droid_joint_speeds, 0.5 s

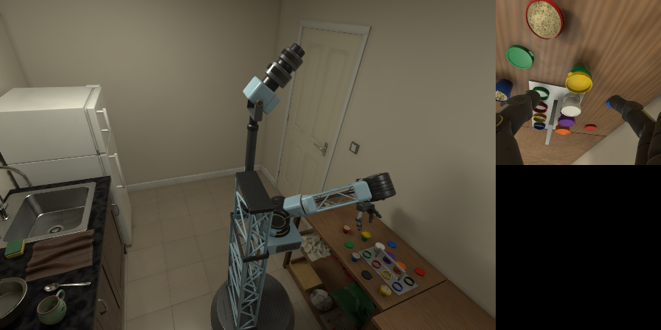R joints 29 56 58 105 -79 70 46, 737 32 130, 14 -36 -92, 94 34 1, 101, tips 0 -68 176, 30 123 159, 0 56 178, -30 122 159. Torso joints 533. Base. Camera -406 -870 1261, 25 81 -53, 96 -25 7

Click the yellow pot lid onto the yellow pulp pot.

[-0.26, -0.02, -0.20, 0.02, -0.19, 0.19, 0.24, 0.51, 0.000, 0.025, 0.000, 0.000, 0.000, 0.000, 0.000, -0.012, 0.000, 0.000, 0.000, 0.000, 0.000, 0.000, 0.000, 0.000]
